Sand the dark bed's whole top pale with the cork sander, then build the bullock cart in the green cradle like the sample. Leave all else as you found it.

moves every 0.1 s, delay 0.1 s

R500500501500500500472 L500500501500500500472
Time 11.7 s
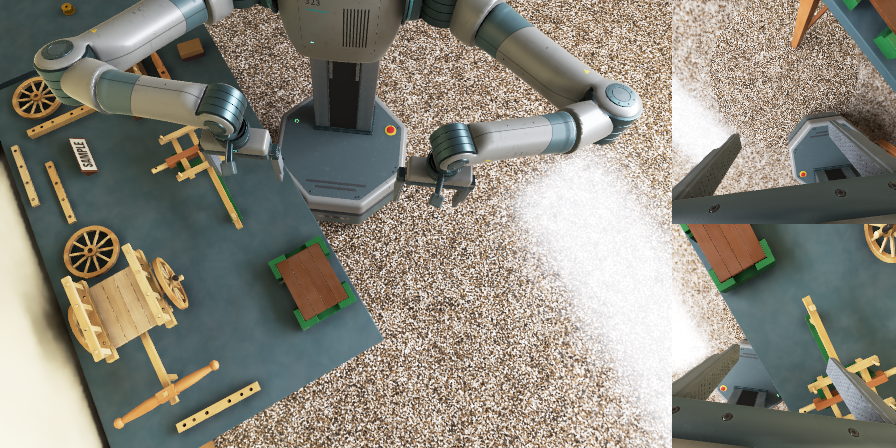C572 R451736358500600500401500512128e373681388 L554750346500600500401500512128e634693371

R502498502499501500500 L503499501
R505494502498504501500 L508498502499500500500
R512486504494509502500 L519495503497500499500
R520476506491515504500 L532492504496500499500
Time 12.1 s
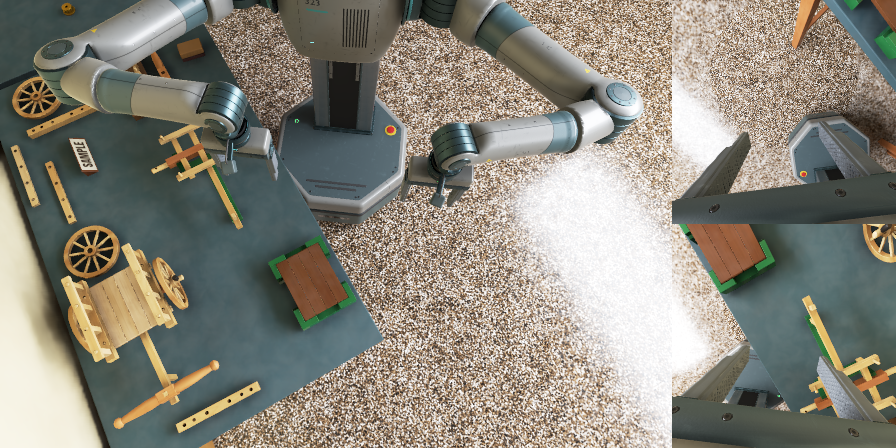C572 R452735358500600499401500514100e373681388 L555749346500600500401500512100e635693371

R529464508487522507500 L548488505494500498500
R536455511484528510500 L561484507492500498500
R540448513482533512500e566430482 L571482508491500498500
R542444515482535514500e579422486 L577481509491500497500
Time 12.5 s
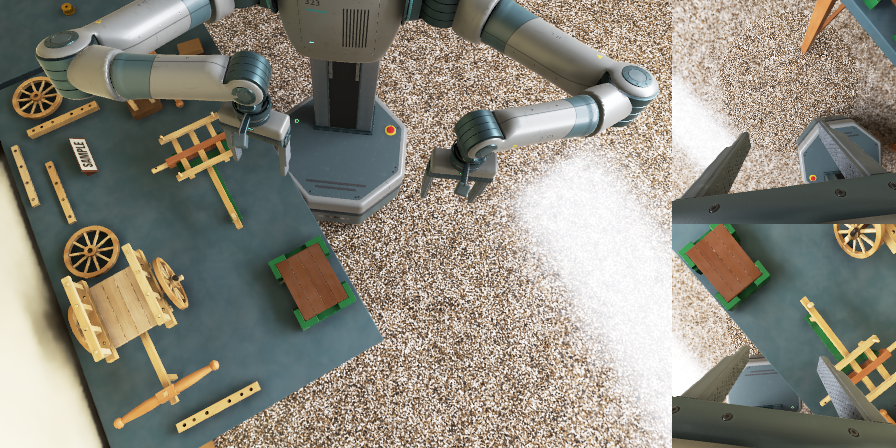C572 R460725360491599487407496536100e382671384 L569746348501600494401502512100e644693380

R543442516483536516500e591410499 L579480509491500497500
R543441517484536518500e601398518 L579480509490500497500
R542441519486536520500e610393538 L578480509490500497500
R541441521487536521500e616398555 L578480509490500497500
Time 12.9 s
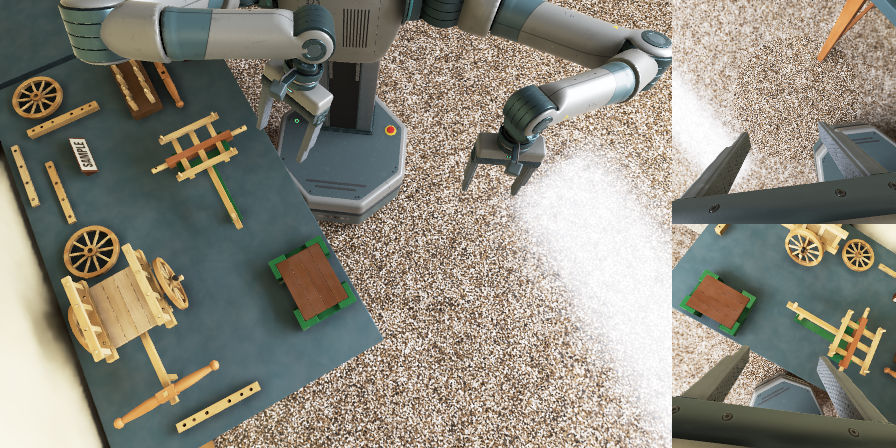C572 R473707364467592478428490569100e407645382 L592740349504599484401506512100e658693402

R539444521489534520500e614415563 L573481509491500497500
R535449519491531518500e607435563 L565482507492499497500
R528459516494525514500e587457554 L551486506494499497500
R521469512496518510500e565474540 L537490505
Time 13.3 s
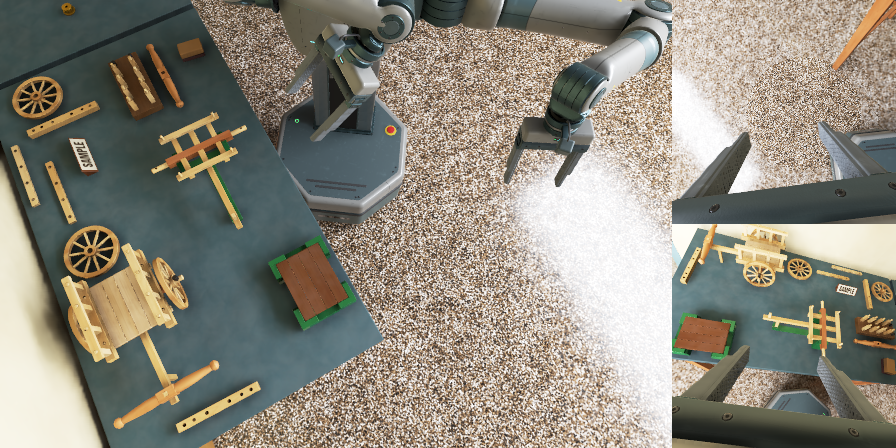C572 R486690370442580485459487590100e442616398 L615734352506597474401509511100e667695424

R513481508498511506500e541487526 L523493504497500498500
hold
hold
hold
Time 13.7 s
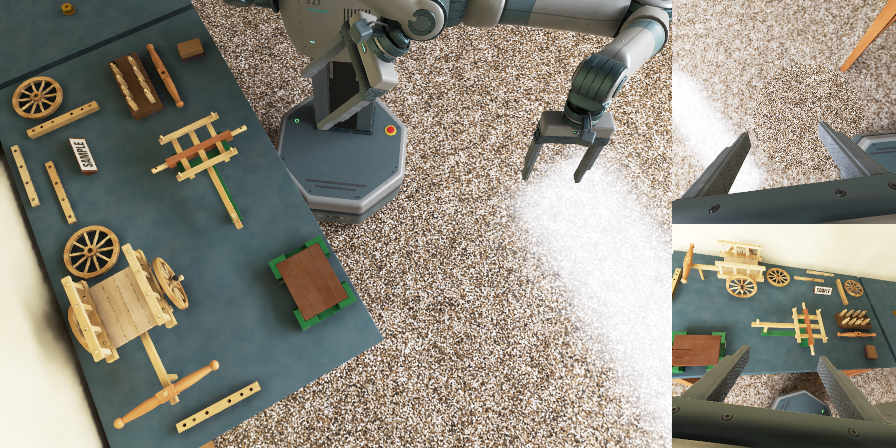C572 R490684372435575492472486595100e458610408 L622732353507596472401511511100e669696432

R499499501
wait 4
R498500502
L498499502
hold
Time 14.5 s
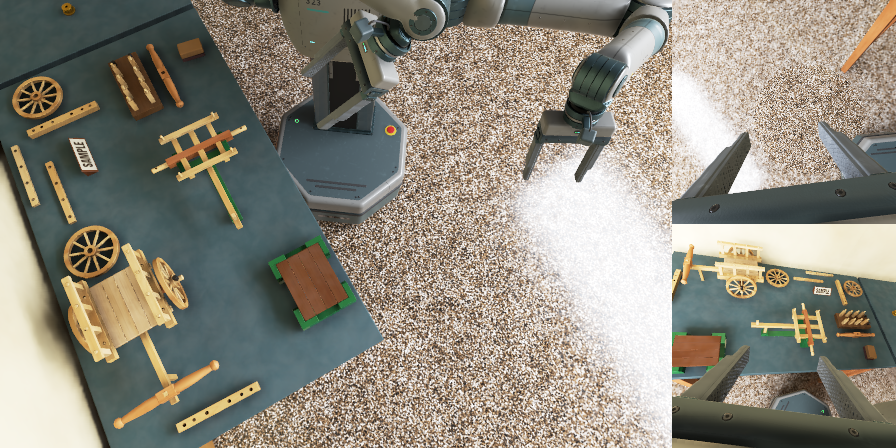C572 R490684372434575492472486595100e459610409 L623732353508595471401511511100e669697432

R498500502
hold
hold
R498500502500500500465
R493499504500499499500
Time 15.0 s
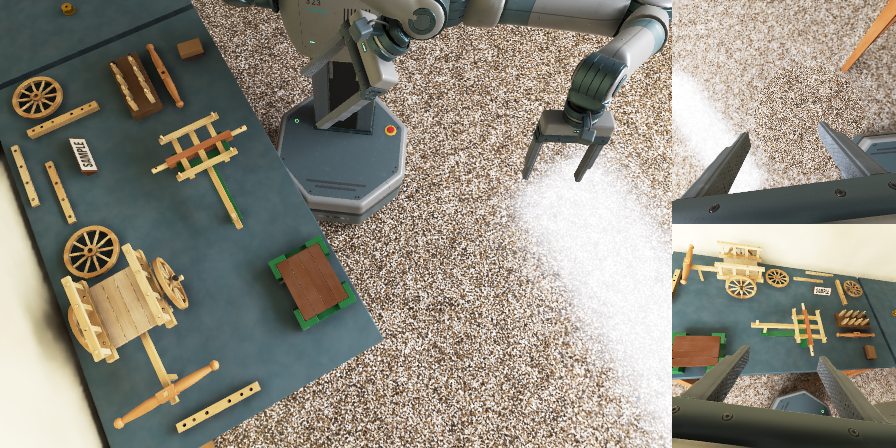C572 R490684372435575492472486595100e458610409 L622732353508595471401511511100e669697432

R486499508500499497500
R472501515501497493500
R458504522501496490500e437489513
R443510529502495486500e414491518
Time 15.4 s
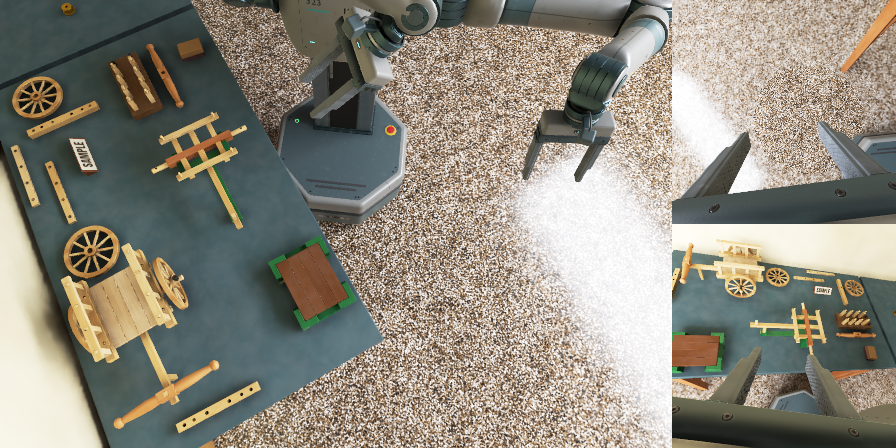C572 R487684374436577491471487595065e453608410 L622732353508596471401511511100e669697432

R433515535503494484500e398497522
R428520538504493482500e387507525 L499500501
R426524540504493482500e382518528
R426528540505493482500e380530531
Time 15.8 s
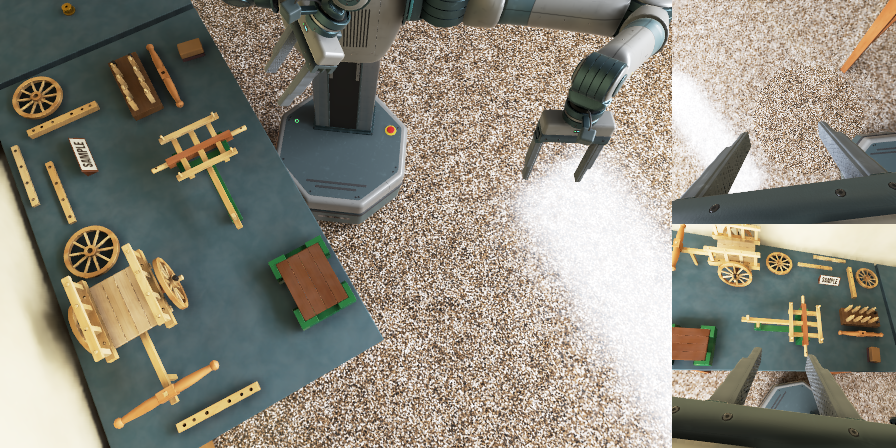C572 R469687383449586489463490592065e425606416 L622732353507595471401511511100e669697432

R427530540505493482500e381542535
R428531540506493482500e383554539
R430531540506493483500e388565544
R432532539506493483500e395576549
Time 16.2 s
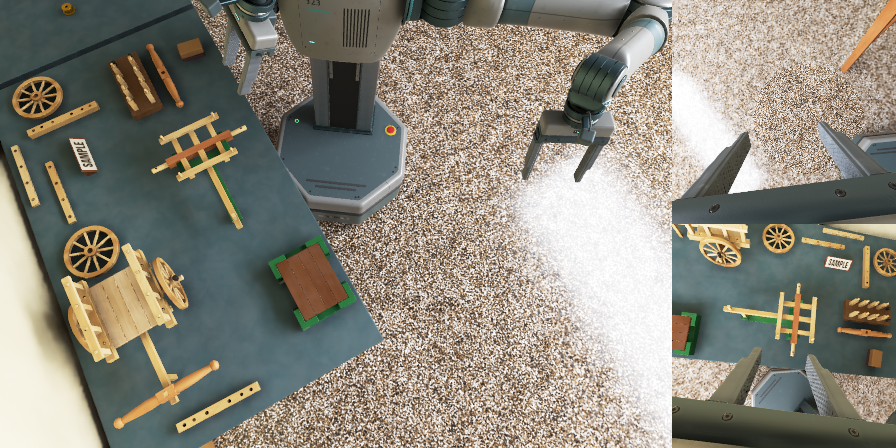C572 R447696394468594490454494589065e389617426 L622732353507596471401511511100e669697432

R434532538506493484500e404586554
R434533537506493485500e413595559
R433533537506493486500e424604563
R432535538506494487500e437611567
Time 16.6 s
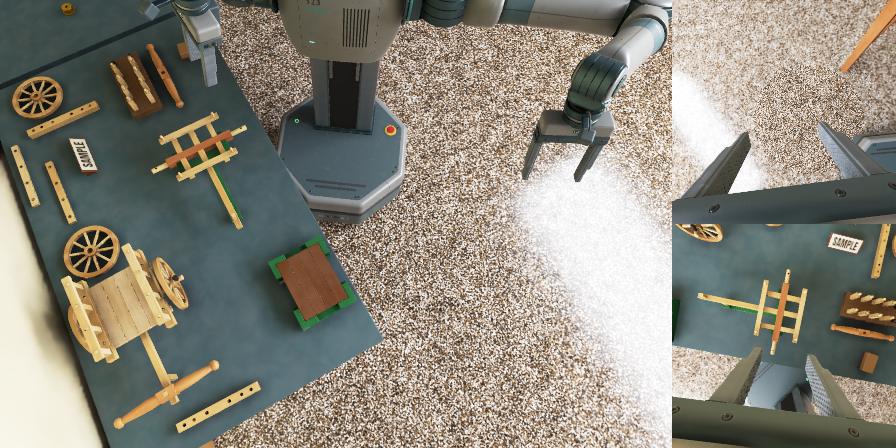C572 R429704404484598493447497585065e358641442 L622732353507596471401511511100e669697432

R430536538505495490500
R440531533504497493500
R458522523
R476512514
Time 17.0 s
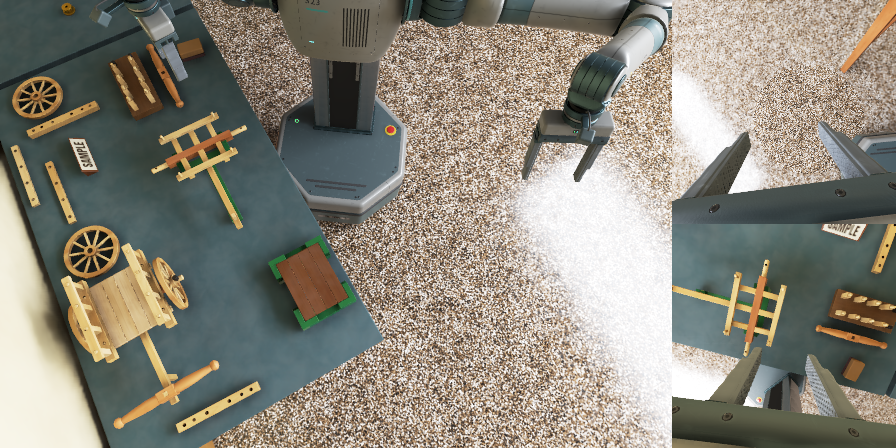C572 R406715417499600498441501581065e340675463 L622732353508595471401511511100e669697432

R487506507
R492504504
R493503504501500501500
R493503504
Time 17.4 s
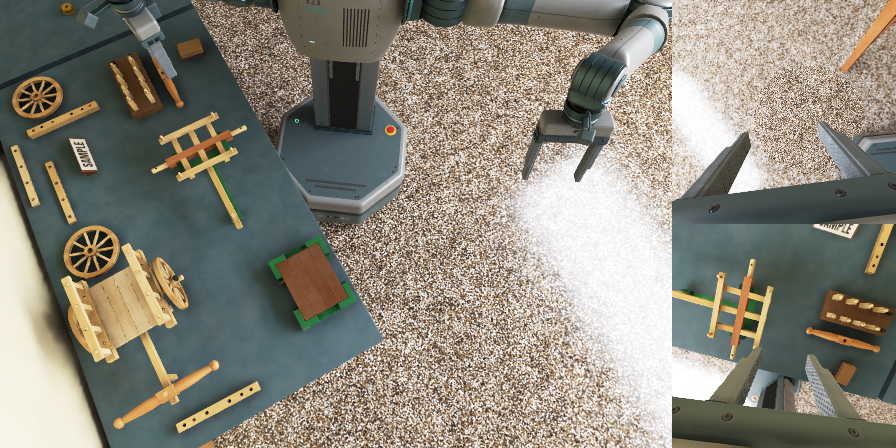C572 R400719420500600499441501581065e338685468 L622732353508595471401511511100e669697432

R493503504
R493504504
R493504504
R494504504
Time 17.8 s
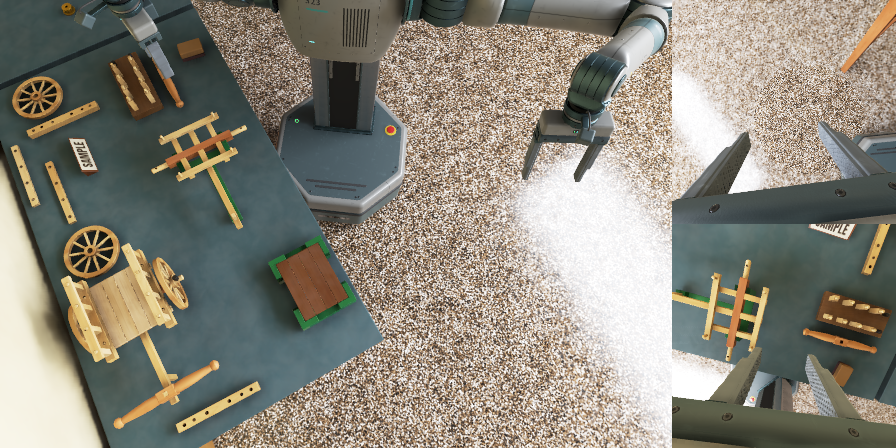C572 R398720421500600500441500581065e338688469 L622732353508595471401511511100e669697432

R494503504
R494503504
R494503504
R494504504
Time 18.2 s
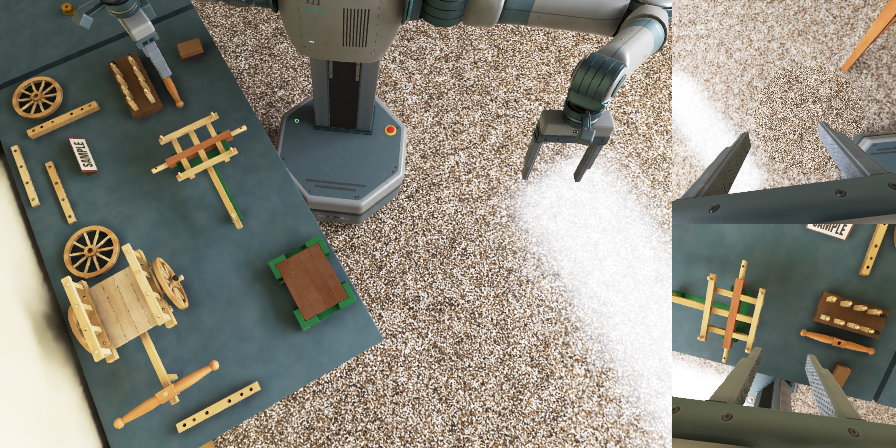C572 R396721422500600500441500581065e338690471 L622732353508595471401511511100e669697432

R494504503
R494504503
R494504503
R494503504
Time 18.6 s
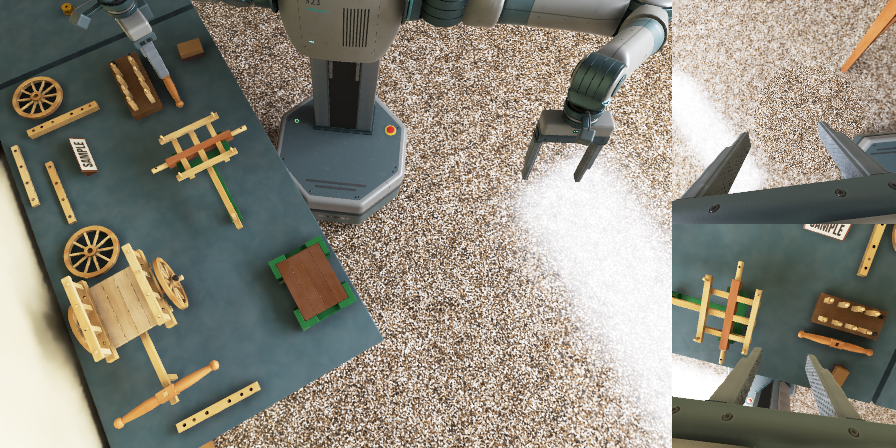C572 R394722423500600500441500581065e338693472 L622732353508595471401511511100e669697432

R494504504e501509507
R494504504500500499500e501505512 Le500499501
R494504504e502503513
R493504504500500500500e502499516 Le500500500
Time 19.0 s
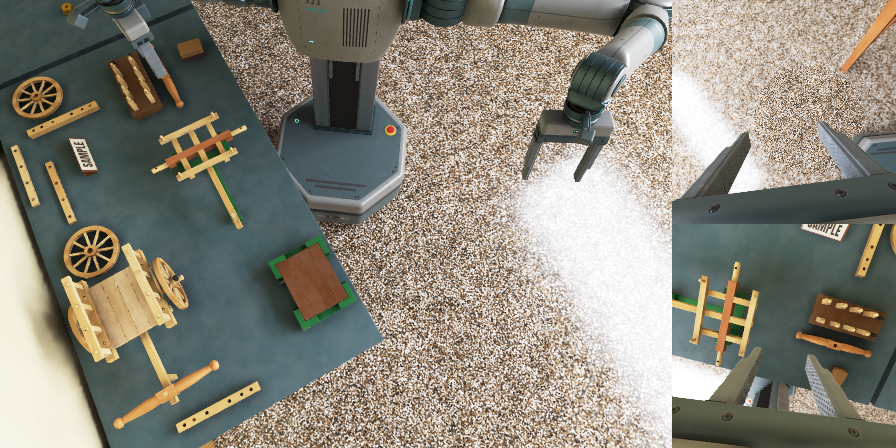C572 R392723423500600500441500581065e338696474 L622732353508595471401511511100e669696432

R488506507e503498526 Le500501500
R470515515e509502556
R451526525e519498590
R432536534e532485619
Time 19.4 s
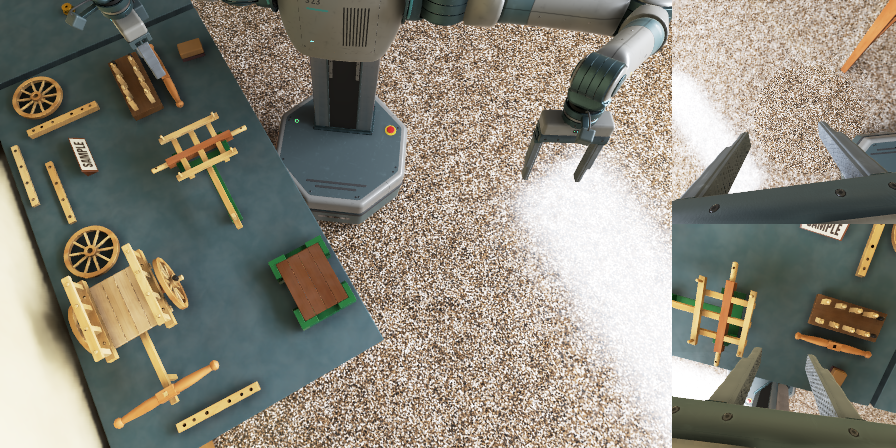C572 R391724424501600500441501581065e338697478 L622732353508595471401511511100e669696432

R417543542e546465637
R405547548e554457635
R400549552e556458618
R400550553
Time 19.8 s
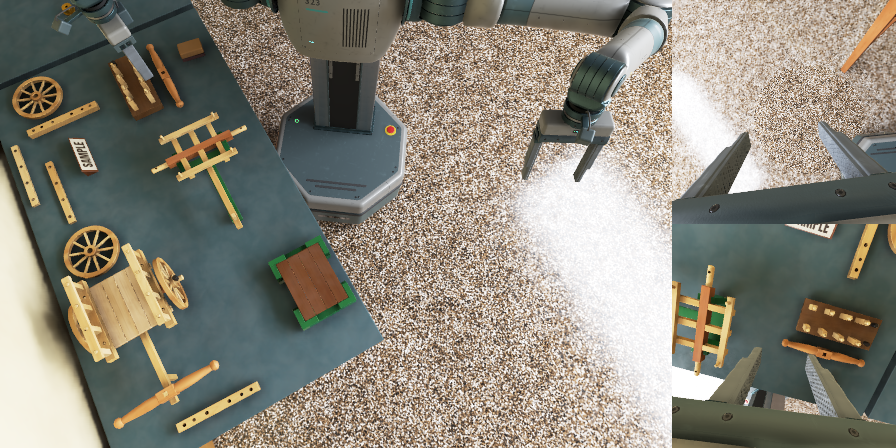C572 R377734430505600500441503581065e344696504 L622732353508595471401511511100e669697432

R413549547
R428546538
R440543532
R454534524
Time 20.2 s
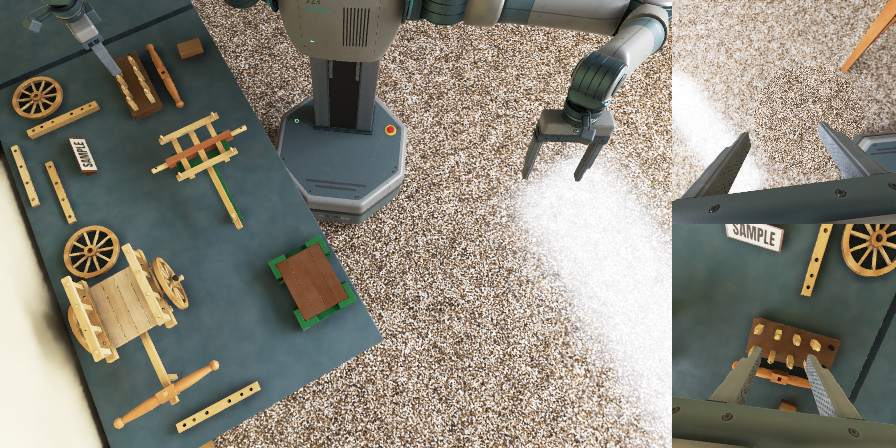C572 R352746443501600500441501581065e358688528 L622732353508595471401511511100e669697432

R468525517e506507509
R481516510
hold
hold
